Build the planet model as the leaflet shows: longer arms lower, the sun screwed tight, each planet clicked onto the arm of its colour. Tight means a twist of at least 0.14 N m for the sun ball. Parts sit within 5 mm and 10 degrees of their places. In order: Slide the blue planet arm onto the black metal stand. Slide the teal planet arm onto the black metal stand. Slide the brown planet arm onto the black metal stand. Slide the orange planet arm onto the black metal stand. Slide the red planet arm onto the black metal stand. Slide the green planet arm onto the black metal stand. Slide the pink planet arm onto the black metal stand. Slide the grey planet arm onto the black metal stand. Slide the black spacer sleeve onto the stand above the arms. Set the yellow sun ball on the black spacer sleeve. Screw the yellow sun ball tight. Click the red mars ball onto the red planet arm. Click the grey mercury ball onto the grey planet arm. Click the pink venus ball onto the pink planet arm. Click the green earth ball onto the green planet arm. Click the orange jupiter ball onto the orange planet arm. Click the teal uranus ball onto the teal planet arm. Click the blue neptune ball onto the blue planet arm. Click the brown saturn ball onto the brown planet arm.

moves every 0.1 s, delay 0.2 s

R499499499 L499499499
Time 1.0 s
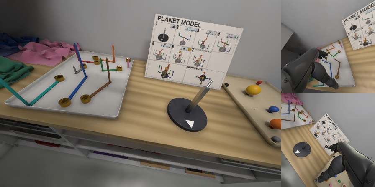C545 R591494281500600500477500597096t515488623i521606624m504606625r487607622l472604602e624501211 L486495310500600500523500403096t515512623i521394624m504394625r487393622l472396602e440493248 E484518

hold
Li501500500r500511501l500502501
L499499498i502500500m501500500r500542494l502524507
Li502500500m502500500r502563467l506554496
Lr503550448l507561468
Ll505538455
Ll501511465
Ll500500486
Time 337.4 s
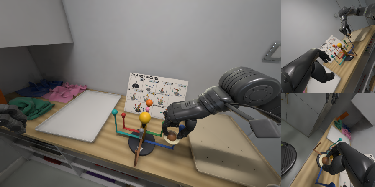C533 R529570297498600499402498522016t515524625i515565626m507545562r490543556l478542550e626553280 L433551278530591529434542438042t515482624i524425625m506425625r490460566l478461559e369571206 E477523

R451491493500492501500
R456497493500493501500
R464504494500494501500
R479511496500496502500
R491513498
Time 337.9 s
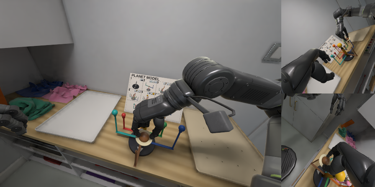C533 R506567294498600499400498509016t515524625i515565626m507545562r490543556l478542550e609536298 L433551278531591529434542438042t515482624i524425625m506425625r490460566l478461559e369571205 E477523

R500509499
hold
R501500500
hold
hold
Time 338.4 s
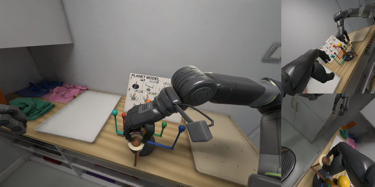C533 R502572293497600498400497506016t515524625i515565626m507545562r490543556l478542550e605534301 L433551278531591529434542438042t515482624i524425625m506425625r490460566l478461559e369571205 E477523

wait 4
R502499499
hold
R502499499
hold
hold
hold
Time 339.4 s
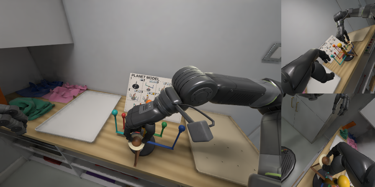C533 R502572293496600498400497506016t515524625i515565626m507545562r490543556l478542550e605535301 L433551278531591529434542438042t515482624i524425625m506425625r490460566l478461559e369571205 E477523

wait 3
R501506498500500499500
R501512498
R501516498t501524493
R502514499e501509502
R502511499
R501507500
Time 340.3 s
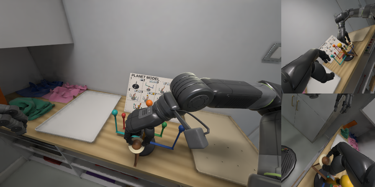C533 R503577293498600498400498506016t515524625i515565626m507545562r490543556l478542550e605536301 L433551278531591529434542438042t515482624i524425625m506425625r490460566l478461559e369571205 E477523

R500504499
R500501499
hold
hold
R501502498502499500500
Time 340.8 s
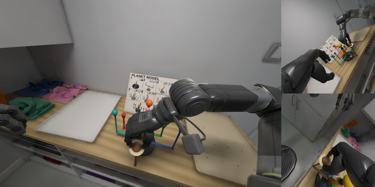C533 R503579293497600498400498506016t514524625i515565626m507545562r490543556l478542550e606538302 L433551278531591529434542438042t515482624i524425625m506425625r490460566l478461559e369571205 E477523

R501505496504499499500
R501507496504500499500
R501509497
R501510499502500499500
R501511500
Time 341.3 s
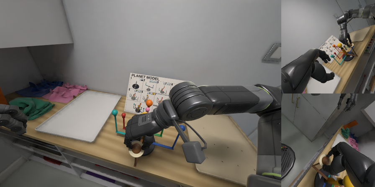C533 R503581292498600503400498506016t514524625i515565626m507545562r490543556l478542550e605537302 L433551278531591529434542438042t515482624i524425625m506425625r490460566l478461559e369571206 E477523

R501510501
R502509501
hold
hold
R502506502t502518495i503484495
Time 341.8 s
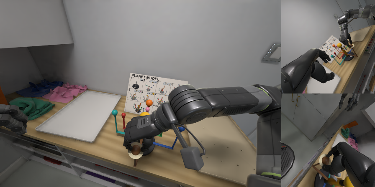C533 R502582292498600504400498506016t515524625i515565626m507545562r490543556l478542550e605537303 L433551279531591529434542438042t515482624i524425625m506425625r490460566l478461559e369571206 E477523

R502504502t501506499i501495499
R502502502t500499500i500501500
R503499502i499502500
R504494502500501499500t499498500i499503500
R508487503500502499500t500497500i500503500
R517481507500505500500t500495500i500506500m500499502r500499501l500499501
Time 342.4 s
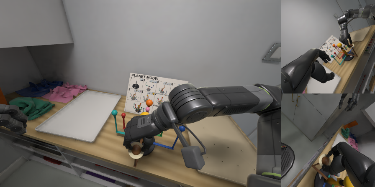C533 R502581291498600504400498506017t515523625i515565625m507545562r490543556l478542550e605536302 L433551278531591529434542438042t515482624i524425625m506425625r490460566l478461559e369571206 E477523

R528477512500509500500t500499500i500504500m500498506r500499502l501497503
R539478517500512500500t500501499m500498507r500498506l500499504
R545480520499513500500m500499507r500499504l501498504e532524471
R548481522499514500500t500502500m499500506r500499506l501499505e529527471
R548482523499515499500m499501503r500499505e524526474
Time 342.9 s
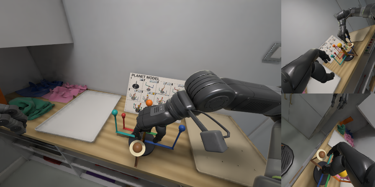C533 R513573296499600504401498517022t515520625i515572625m507543568r490542559l478540553e614539294 L433551278531591529434542438042t515482624i524425625m506425625r490460566l478461559e369571205 E477523

R548481523499515499500m500500502l500501503
R547482522499514499500m500500502l500500502
R548482522499515499500i500499500r500500501
R548482523499515499500
R548482523499515499500
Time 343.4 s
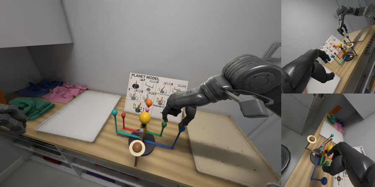C533 R536564307499600502408499540020t515522625i515572625m506543573r490540565l479539559e626552280 L433551278531591529434542438042t515482624i524425625m506425625r490460566l478461559e369571205 E477523

R547482522499514499500
R544483521499514499500
R538485518500512499500
R528489514500509499500
R519492509500506499500
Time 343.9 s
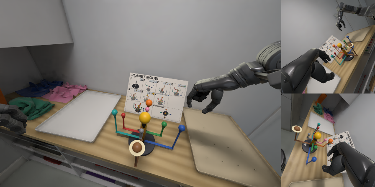C533 R560555318500600500421500561020t515522625i515572625m506543574r490540566l479539559e629558274 L433551278531591529434542438042t515482624i524425625m506425625r490460566l478461559e369571205 E477523

R509495505
hold
hold
hold
hold
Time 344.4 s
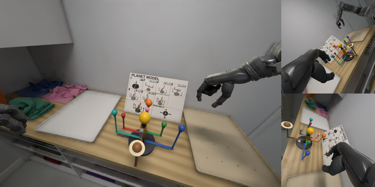C533 R569552322500600500427500569020t515522625i515572625m506543574r490540566l479539559e629559274 L433551278531591529434542438042t515482624i524425625m506425625r490460566l478461559e369571205 E477523

hold
hold
R498500499
hold
hold
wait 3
